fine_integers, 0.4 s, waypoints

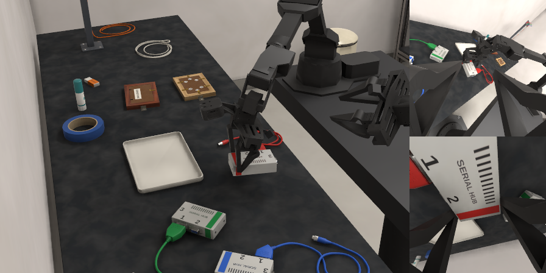R 467 -81 79, 27 -3 -96, 14 99 1, 59. L 331 118 285, 56 -76 -34, -67 -65 34, 50. Camera 811 897 773, -23 -82 -52, -96 29 -4
46726,-8138,7889,2061,28603,-96,5942,33113,11843,28533,20386,-5867,11825,5000

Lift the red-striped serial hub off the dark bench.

48202,-13052,9165,9773,26860,-878,5479,33448,11924,27935,20678,-5779,11766,5000
